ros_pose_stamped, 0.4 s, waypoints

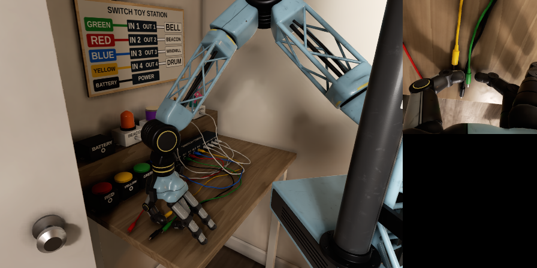R 282 486 7, -3 -4 -100, -59 -81 5, 19, tips 0 -22 158, 30 125 157, 0 20 160, -30 125 157. Base. Camera -346 504 528, 92 -17 -35, -18 -98 0
pose: {position: {x: 0.2817, y: 0.4864, z: 0.0071}, orientation: {x: 0.950, y: -0.310, z: -0.007, w: 0.023}}
gripper: {position: 0.0189}
thumb: {thumb_x: 0.0000, thumb_y: -0.0223, thumb_z: 0.1576}
index: {index_x: 0.0303, index_y: 0.1251, index_z: 0.1567}
middle: {middle_x: 0.0000, middle_y: 0.0199, middle_z: 0.1600}
ring: {ring_x: -0.0303, ring_y: 0.1247, ring_z: 0.1567}
base: {forward: 0.0000, left: 0.0000, turn_left: 0.000}

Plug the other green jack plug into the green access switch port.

pose: {position: {x: 0.2818, y: 0.4864, z: 0.0072}, orientation: {x: 0.950, y: -0.310, z: -0.007, w: 0.023}}
gripper: {position: 0.0064}
thumb: {thumb_x: 0.0000, thumb_y: -0.0159, thumb_z: 0.1576}
index: {index_x: 0.0303, index_y: 0.1256, index_z: 0.1562}
middle: {middle_x: 0.0000, middle_y: 0.0126, middle_z: 0.1601}
ring: {ring_x: -0.0303, ring_y: 0.1246, ring_z: 0.1568}
